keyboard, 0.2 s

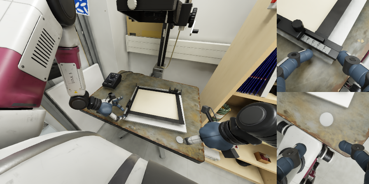R 226 395 154, -16 95 25, 97 11 21, 48, tips 0 -34 145, 23 102 129, 0 32 147, -23 99 132. L -95 454 331, 69 69 20, 24 3 -97, 35, tips 0 30 146, 23 -100 131, 0 -22 146, -23 -100 131. Camera 510, 0 66 75, 100 0 0

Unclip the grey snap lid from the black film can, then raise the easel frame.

R> x1 L> d1 r27 w3 i4 e1 l2 x15 thumb 0 -2 -1
